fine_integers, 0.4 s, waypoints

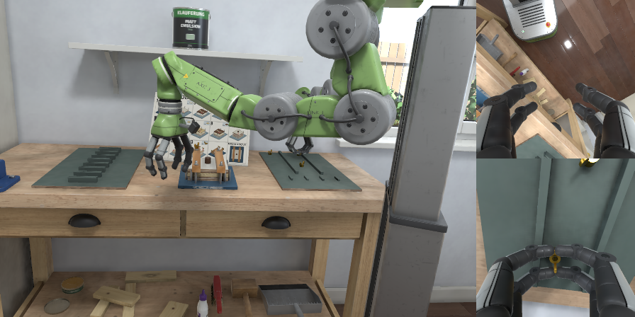R 279 -678 907, 0 0 -100, 81 59 0, 0, tips 19 -8 130, 18 7 130, -18 7 130, -18 -8 130. L 482 126 1024, 0 -1 -100, 25 97 -1, 60, tips 18 38 147, 18 -38 147, -18 -38 146, -18 38 146. Base. Camera 20 953 1323, 30 -91 -27, -94 -33 6
27885,-67793,90664,14167,28000,31,0,1887,-826,12951,1842,674,12978,-1842,688,13014,-1842,-839,13014,48221,12593,102371,3931,31142,-85,5956,1836,3803,14671,1842,-3753,14664,-1843,-3798,14636,-1842,3779,14630,0,0,0

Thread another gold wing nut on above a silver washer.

29559,-63088,95387,14175,28012,42,0,1873,849,11658,1842,-1907,10744,-1842,-1990,10695,-1842,1948,10693,48227,12633,102363,3929,31130,-107,6003,1836,3798,14675,1842,-3768,14625,-1842,-3797,14596,-1842,3795,14608,-13,8,0
